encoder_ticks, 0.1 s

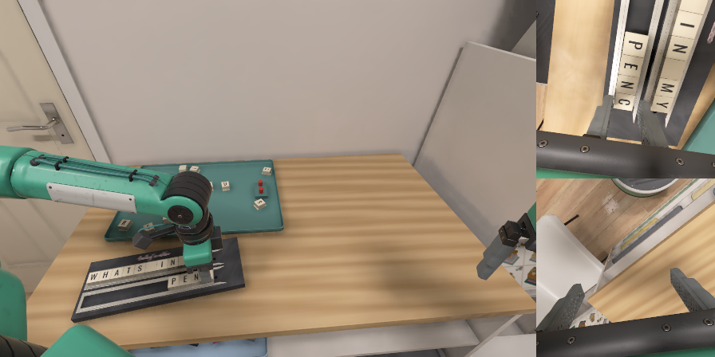R joints 107 52 -89 123 -73 97 -108, 454 -211 231, 0 0 -100, 0 100 0, 110. L joints 101 72 -112 139 83 -80 14, 372 299 53, 0 0 -100, 80 61 0, 32. Torso joints 592. Base. Head 25 38. Camera 133 37 556, 72 33 -61, 42 -91 0
3270,2643,1040,3447,1220,3149,818,110,3195,2870,772,3633,2991,1139,2212,32,592,0,0,2048,2332,2475

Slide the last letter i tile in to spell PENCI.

3270,2643,1040,3447,1220,3150,818,110,3223,2910,795,3596,3036,1108,2096,32,592,0,0,2048,2331,2475
